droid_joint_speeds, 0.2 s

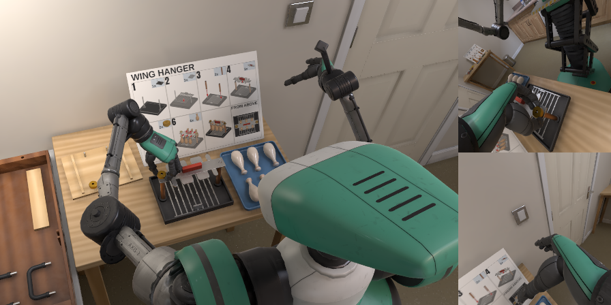R joints 36 28 -8 114 10 -87 89, 596 -273 339, 66 40 -64, 51 -86 0, 96, tips 15 -12 123, 21 106 124, 4 106 125, -13 107 122, -28 104 102. L joints 68 26 -59 54 97 -100 -100, 520 154 132, 1 1 -100, 58 82 1, 22, tips 14 -27 125, 24 -63 125, 6 -64 125, -10 -43 57, -22 -42 51. Torso joints 358. Base. Camera -262 342 1166, 59 -29 -76, -36 -93 8

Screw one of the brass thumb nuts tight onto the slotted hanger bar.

[-0.02, 0.01, 0.02, 0.00, 0.01, 0.02, -0.01, 0.00, 0.000, 0.000, 0.000, 0.000, 0.000, 0.000, 0.000, 0.000, 0.000, 0.000, 0.000, 0.000, 0.000, 0.000, 0.000, -0.56, 0.75, 0.31, 1.31, -0.18, 1.25, 2.08, 0.75, 0.000, 0.000, 0.000, 0.000, 0.000, 0.000, 0.000, 0.000, 0.000, 0.000, 0.000, 0.000, 0.000, 0.000, 0.000, 0.002, 0.000, 0.000, 0.00]
